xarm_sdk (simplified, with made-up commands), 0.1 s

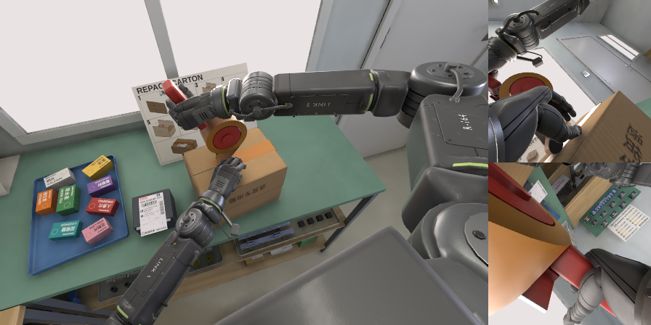R 561 -78 1224, 93 35 -16, -38 88 -28, 12, tips -9 -1 101, 14 24 72, 4 24 67, -8 19 65, -17 27 69. L 454 -188 1036, 50 -62 -60, -36 48 -80, 16, tips 14 -24 105, 18 -53 106, 4 -53 105, -10 -54 102, -22 -54 92. Base. Head -26 53. Camera 118 -34 1573, 54 -26 -80, -44 -90 0
right.set_servo_cartesian([561.4, -77.6, 1223.6, -119.2, 71.4, -97.3])
right.set_gripper_position(125)
right.move_thumb(-8.9, -0.8, 101.3)
right.move_index(13.8, 23.7, 72.0)
right.move_middle(4.3, 23.6, 67.4)
right.move_ring(-7.9, 19.0, 65.0)
right.move_little(-16.9, 27.0, 68.5)
left.set_servo_cartesian([453.7, -187.6, 1036.4, -126.9, 0.7, -141.8])
left.set_gripper_position(167)
left.move_thumb(13.8, -24.4, 105.0)
left.move_index(17.7, -52.5, 105.6)
left.move_middle(3.7, -53.2, 105.0)
left.move_ring(-10.0, -53.5, 101.9)
left.move_little(-22.2, -54.3, 91.9)
base.move(0.0, 0.0, 0.0)
head.move(-26.1, 53.2)

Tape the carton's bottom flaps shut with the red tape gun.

right.set_servo_cartesian([561.4, -77.6, 1218.4, -118.6, 72.7, -96.7])
right.set_gripper_position(84)
right.move_thumb(-7.7, 3.1, 102.5)
right.move_index(13.2, 23.1, 71.5)
right.move_middle(4.6, 23.6, 64.1)
right.move_ring(-8.5, 18.1, 58.1)
right.move_little(-13.6, 25.6, 63.6)
left.set_servo_cartesian([449.6, -194.9, 1040.6, -126.8, 0.7, -141.6])
left.set_gripper_position(157)
left.move_thumb(13.0, -25.7, 105.0)
left.move_index(17.9, -53.1, 105.7)
left.move_middle(3.7, -53.9, 105.2)
left.move_ring(-10.2, -53.8, 101.9)
left.move_little(-26.2, -55.3, 91.9)
